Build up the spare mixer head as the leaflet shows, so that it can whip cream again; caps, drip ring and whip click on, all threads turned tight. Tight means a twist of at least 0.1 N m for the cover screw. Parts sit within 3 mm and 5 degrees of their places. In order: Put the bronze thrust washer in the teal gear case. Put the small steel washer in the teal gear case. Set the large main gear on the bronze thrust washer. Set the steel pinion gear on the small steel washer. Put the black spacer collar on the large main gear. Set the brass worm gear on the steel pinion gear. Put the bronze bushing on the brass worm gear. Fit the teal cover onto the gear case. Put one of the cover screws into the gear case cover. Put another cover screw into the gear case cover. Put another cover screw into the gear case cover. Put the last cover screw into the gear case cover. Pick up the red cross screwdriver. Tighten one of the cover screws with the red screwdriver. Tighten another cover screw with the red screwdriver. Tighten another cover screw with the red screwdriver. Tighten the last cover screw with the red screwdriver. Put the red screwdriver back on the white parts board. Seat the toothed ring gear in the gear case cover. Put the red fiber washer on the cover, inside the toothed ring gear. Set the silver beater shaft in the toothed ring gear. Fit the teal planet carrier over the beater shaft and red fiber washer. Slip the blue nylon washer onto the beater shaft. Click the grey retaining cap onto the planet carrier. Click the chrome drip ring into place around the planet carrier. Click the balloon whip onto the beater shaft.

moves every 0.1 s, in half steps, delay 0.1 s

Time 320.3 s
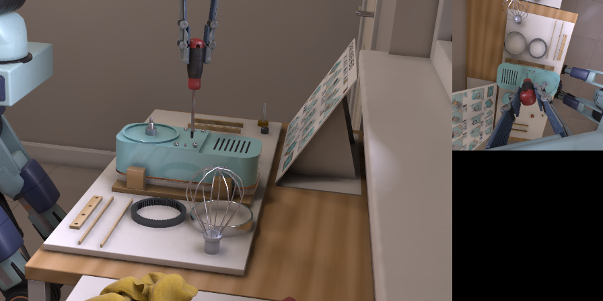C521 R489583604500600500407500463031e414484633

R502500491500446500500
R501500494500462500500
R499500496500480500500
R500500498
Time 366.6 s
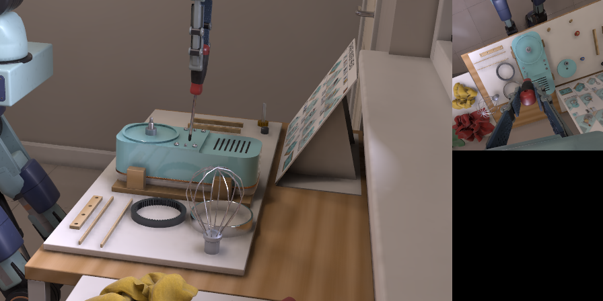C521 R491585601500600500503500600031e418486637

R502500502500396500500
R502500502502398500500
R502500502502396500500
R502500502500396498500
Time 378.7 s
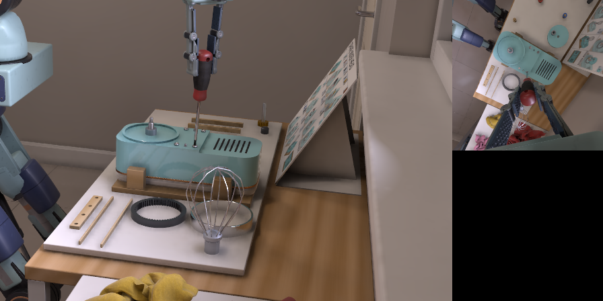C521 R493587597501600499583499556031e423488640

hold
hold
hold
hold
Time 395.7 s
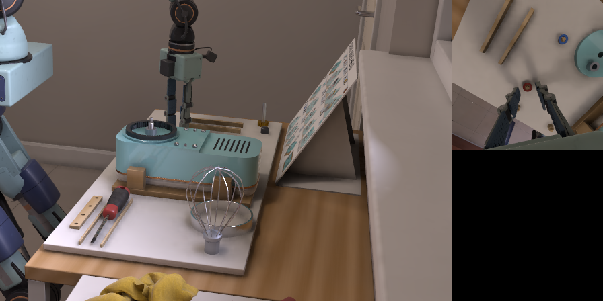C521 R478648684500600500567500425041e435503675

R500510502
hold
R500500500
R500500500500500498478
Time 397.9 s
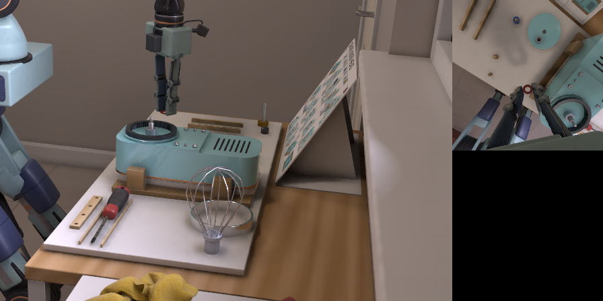C521 R472623646501600501567500425024e419487654

R485450405
R484462403
R485478407
R490494426
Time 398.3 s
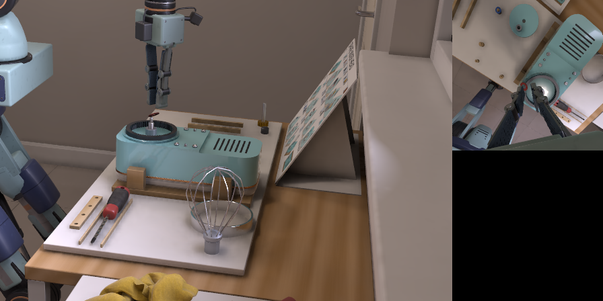C521 R469614625501600500567500425019e411483646

R494504456
R498504484
hold
hold
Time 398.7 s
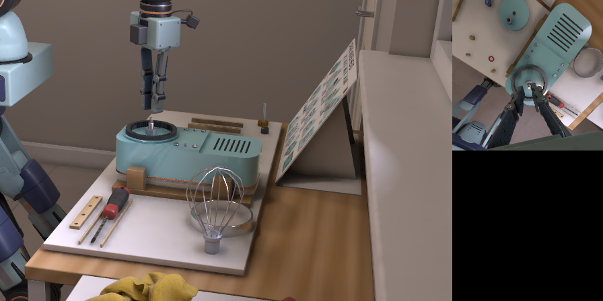C521 R468614617500600500567500425019e412483643

R499496523500500500522
R499494549
R499502576
R500516590
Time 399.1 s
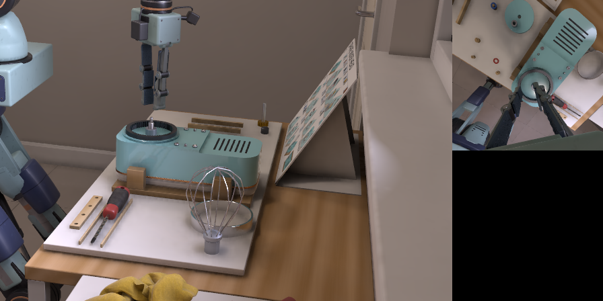C521 R468613624500600500567500425036e410482645

R498536593
R497554589
R499570578
R499580568
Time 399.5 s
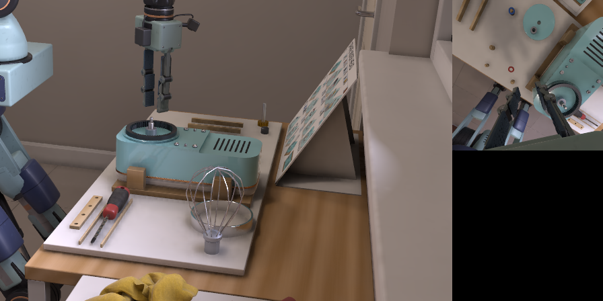C521 R467623644500600500567500425041e413484651

R498582562
R498574556
R498558544500500500500
R500538529
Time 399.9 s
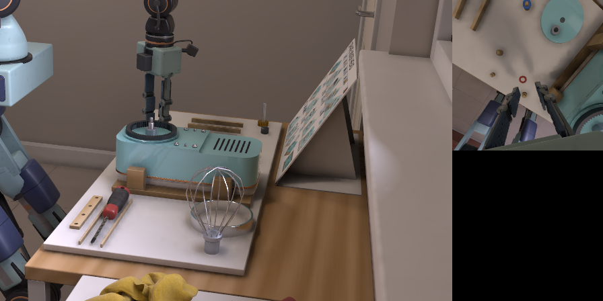C521 R467639657499600500567500425041e426491659

R501520514
hold
hold
hold
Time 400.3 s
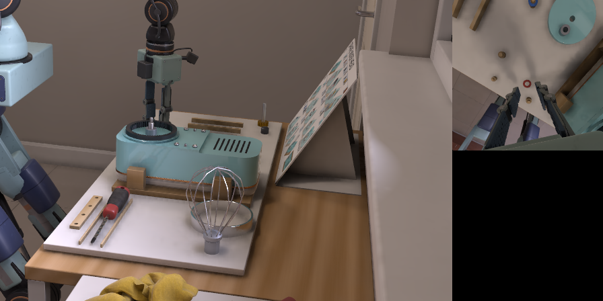C521 R467643659500600500567500425041e430495662

R500518500500500500490
R498534502
R498538502
R500530500
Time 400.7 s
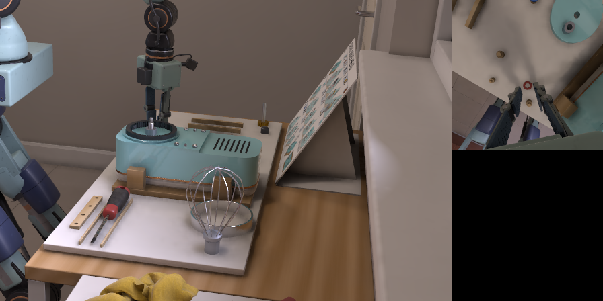C521 R467648660499600500567500425031e434497662

R500518500
R500506500
hold
hold
hold
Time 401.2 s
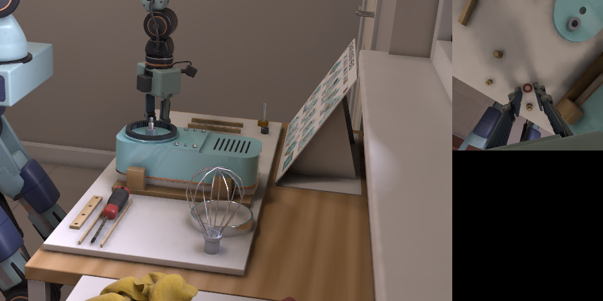C521 R467651660500600500567500425031e437500662

R500504500
R500506500
R500506500
R500506500
R500506500
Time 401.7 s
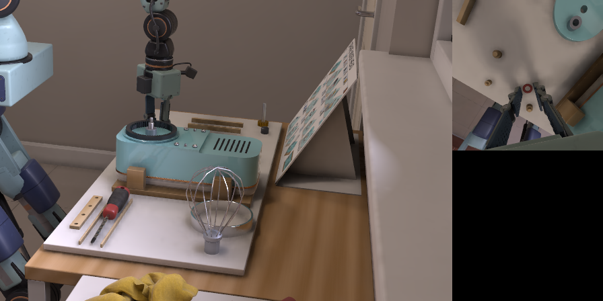C521 R467652660500600500567500425031e438501662

R500500500
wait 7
R500500500500500500488
hold
hold
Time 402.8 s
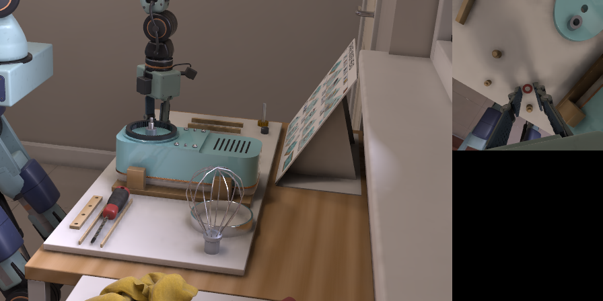C521 R467653660500600500567500425031e438501662

hold
hold
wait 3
R500498500
R502496500500500500513
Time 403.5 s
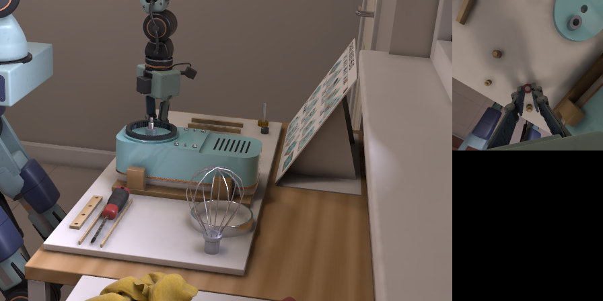C521 R467652660500600500567500425019e438501662

R502496500
hold
hold
hold
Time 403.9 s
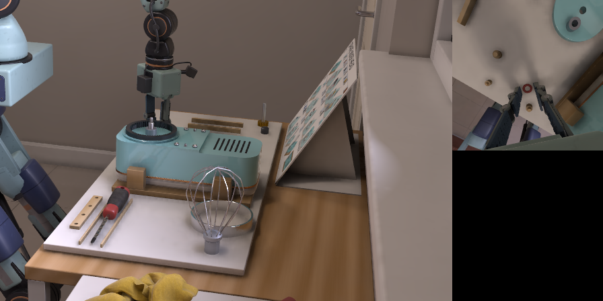C521 R467652660500600500567500425032e437500662

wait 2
R500504500
R500506500
R500506500
R500504500
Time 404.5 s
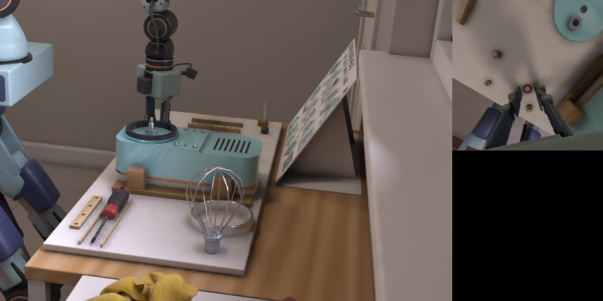C521 R467653660500600500567500425032e438501662

R500504500
R500506500
R500500500
hold
hold
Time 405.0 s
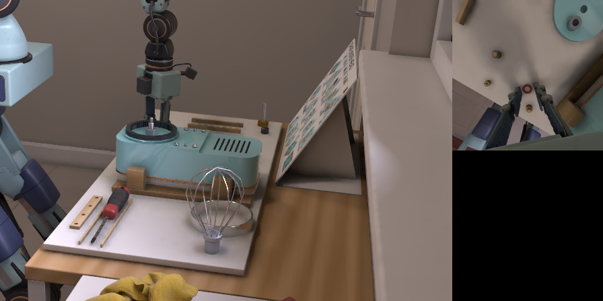C521 R467653660500600500567500425032e438501662

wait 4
R500502500500500500488
hold
hold
hold
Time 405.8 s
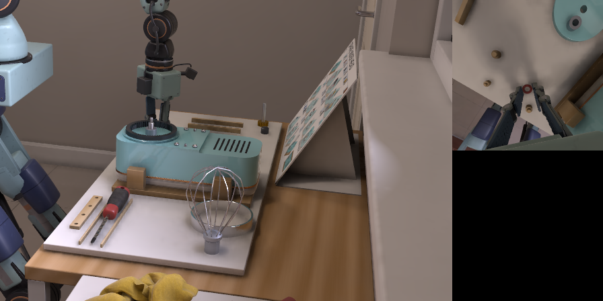C521 R467652659500600500567500425021e438501662

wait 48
R498500500
R498498500500500500509
R500498500
hold
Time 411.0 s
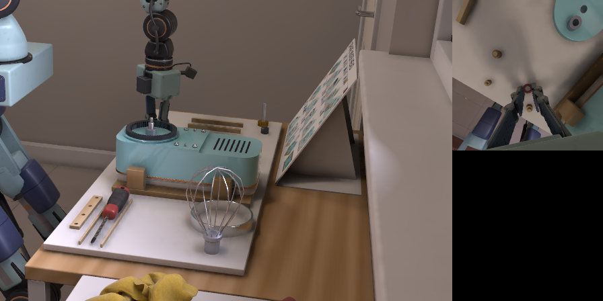C521 R467652660500600500567500425022e438500662

hold
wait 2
R500504500
hold
R500504500
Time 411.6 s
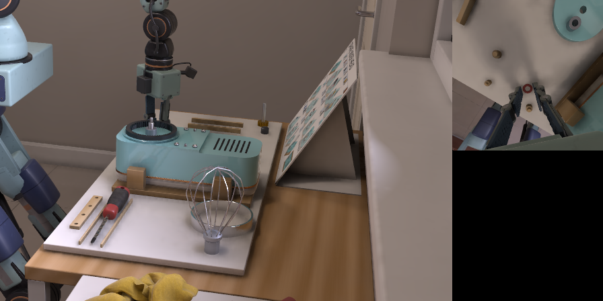C521 R467652660500600500567500425029e438501662

R500502500500500500495
hold
R500502500500500500494
hold
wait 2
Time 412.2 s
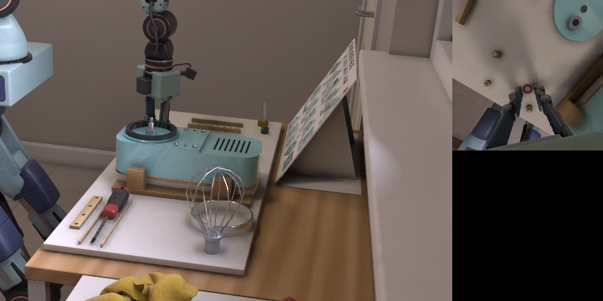C521 R467653660500600500567500425028e438501662

hold
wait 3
R500502500500500500504
hold
hold
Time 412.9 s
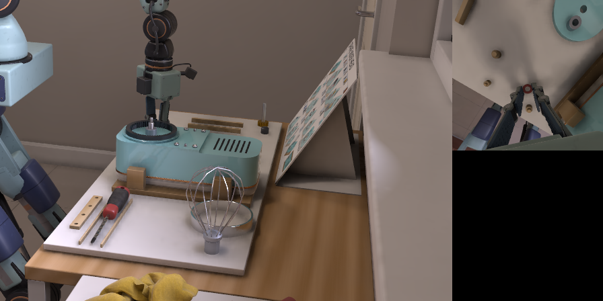C521 R467653659500600500567500425023e438501662

R500502502500500500495
hold
hold
R500502500
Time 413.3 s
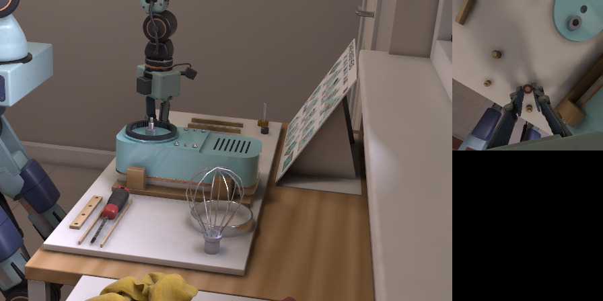C521 R467653660500600500566500425022e438501662

hold
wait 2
R500496500500494500506
R500492500500486500500
R500492500500470502500
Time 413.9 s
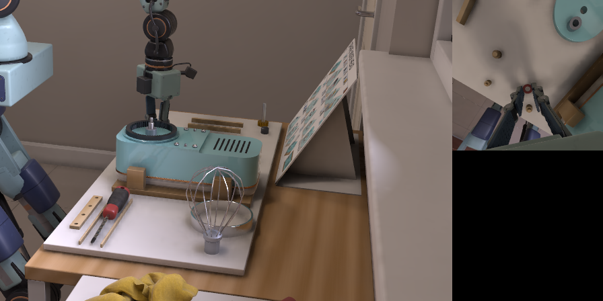C521 R467652660500600499568499427024e438500662

R500496500502452502500
R500498500502436500500
R500500500500428500500
R500500500500426500500
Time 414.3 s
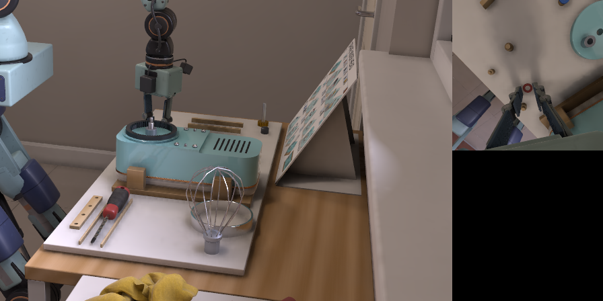C521 R467651660500600500589500454028e437499659

R500500500502424500500
R500498500502426500500
R500498500500424500500
R500500500500424500500
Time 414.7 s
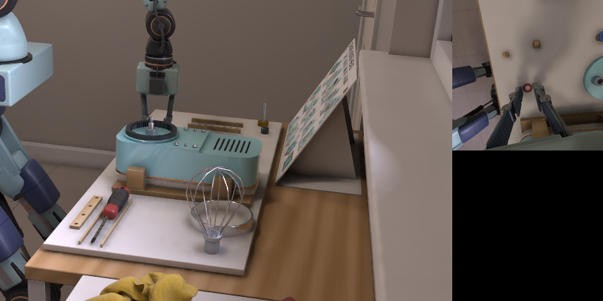C521 R467651660500600500600500509028e438499654

R500502500500426502500
R500502500502426502500
R500500502502426500500e505502468
R498500500502426500500
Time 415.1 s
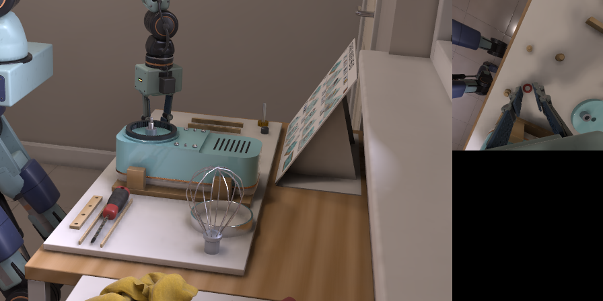C521 R467651660500600500578500562028e439500650

R498500500500426500500
R500502500500430500500
R500502502500432500500
R500500500502448500500
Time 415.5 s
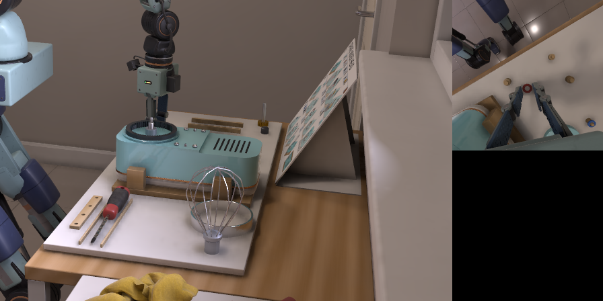C521 R467651660500600500532500595028e440500644

R500500500502464500500
R500506500500480500500
R500510500
hold
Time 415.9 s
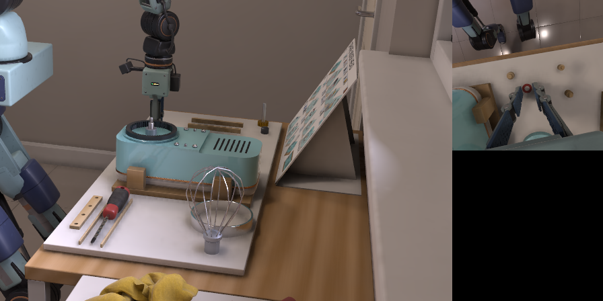C521 R467652660500600500503500600028e440501642

R500502500
hold
hold
hold
R499500504
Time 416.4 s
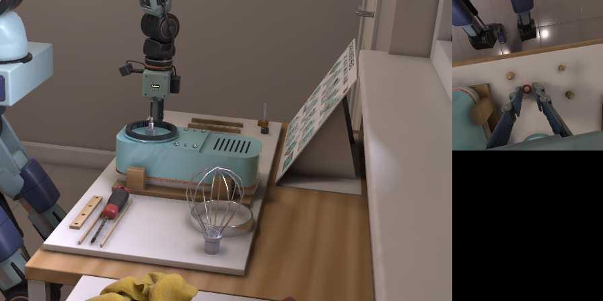C521 R467653660500600500503500600028e441501642

R501502512
R500502518
R501502524
R501502533
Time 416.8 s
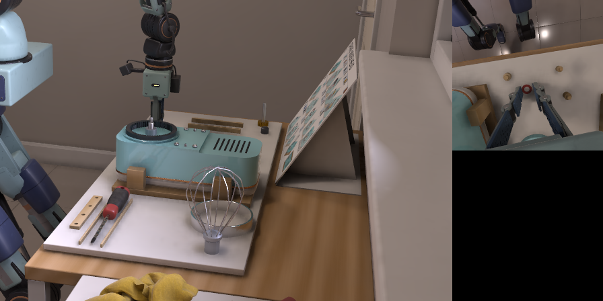C521 R467653662500600500503500600028e441501644

R501502541
R502502547
R503502549
R502504547
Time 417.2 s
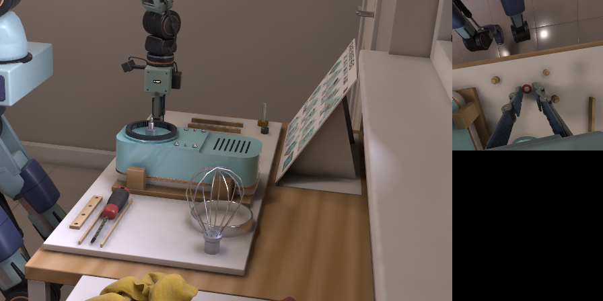C521 R467652670501600499503501600028e442502650

R502504547
R501504549500498502500
R500504547500494502500
R501502543502488500500
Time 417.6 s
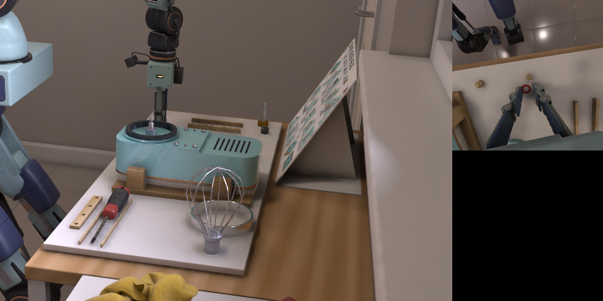C521 R468652680500600499502501600028e442503656

R501502543502482500500
R499502543502478500500
R495502540502480500500
R493502543502488500500
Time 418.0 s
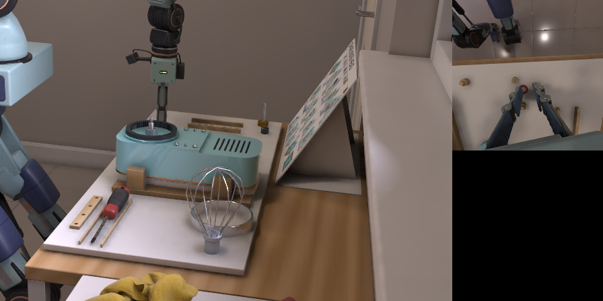C521 R467652690500600499490501600028e442504661

R494502546
R495502548
R494502544
R494502546
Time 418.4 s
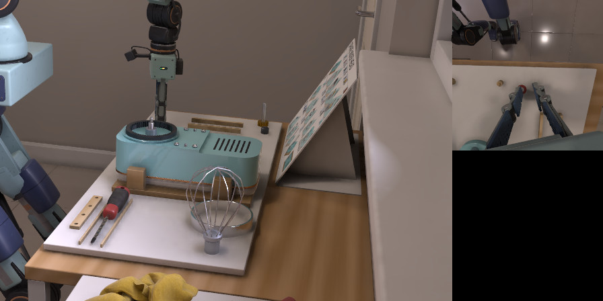C521 R466652700500600500485500599028e442506666

R494502546
R492502547
R492502547
R495502548
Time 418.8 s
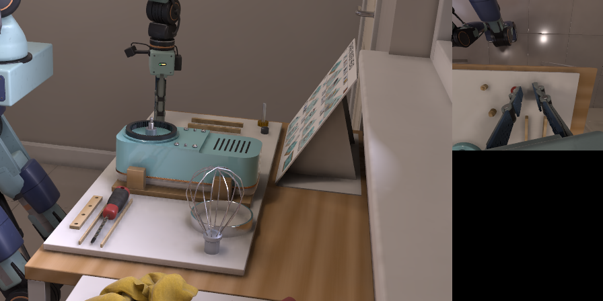C521 R464652710500600499485501599028e441507672

R494502546
R494500546
R494502546
R494504546500500500500
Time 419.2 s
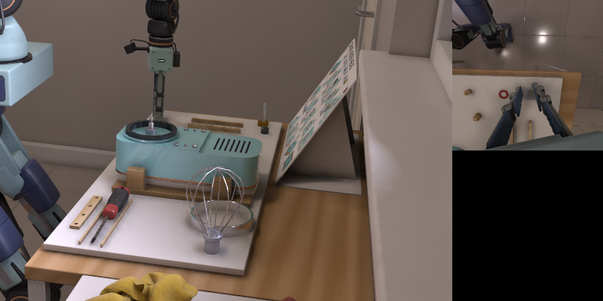C521 R463652720500600500485500599028e440509678

R493504543
R494504538
R496502528
R497502515
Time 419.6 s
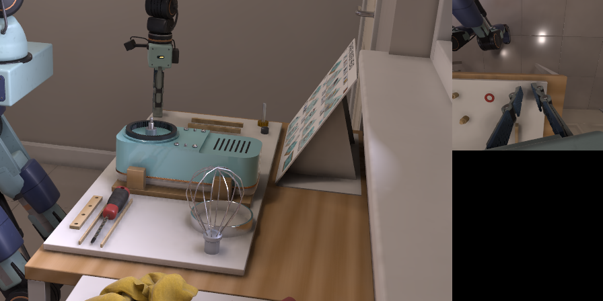C521 R461652729500600499485501599027e439512684

hold
hold
hold
R501494496500506500490
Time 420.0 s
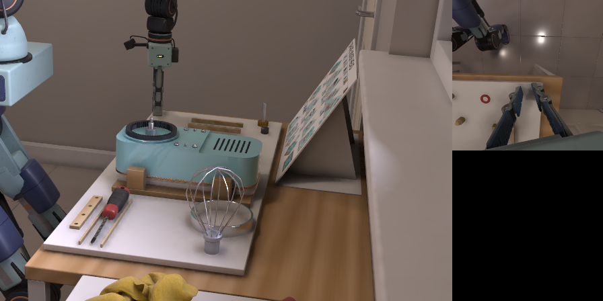C521 R461652731500600500485500599027e439512685

R501486487500518500490
R504486470497538497481
R507494457495556495500
R507500447492568494500
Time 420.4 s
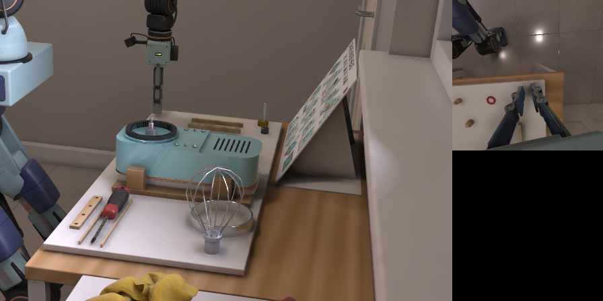C521 R462650728501600499500501600018e437510684

R508500445492572492500
R508500443492574492500
R508500443494576493500
R508500443494576493500
